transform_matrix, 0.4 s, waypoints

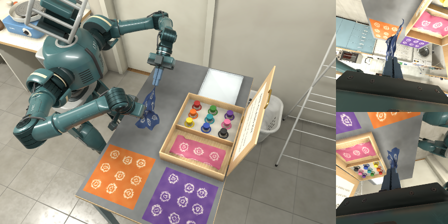R 464 -187 294, -1 43 -90, -100 -2 1, 2. L 462 -7 292, 2 -79 -61, 100 2 0, 2. Base. Camera 845 -687 1091, -27 55 -79, 92 39 -5
right matrix: 0.015 -1.000 -0.013 0.464 -0.901 -0.020 0.433 -0.187 -0.434 0.006 -0.901 0.294; gripper: 0.002
left matrix: -0.014 1.000 0.019 0.462 0.613 0.023 -0.790 -0.007 -0.790 0.000 -0.613 0.292; gripper: 0.002
base: 0.000 0.000 0.000

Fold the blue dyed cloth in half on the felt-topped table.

right matrix: 0.015 -1.000 -0.014 0.464 -0.901 -0.020 0.433 -0.192 -0.433 0.006 -0.901 0.294; gripper: 0.000
left matrix: -0.016 1.000 0.020 0.462 0.613 0.026 -0.790 -0.007 -0.790 0.000 -0.613 0.292; gripper: 0.006
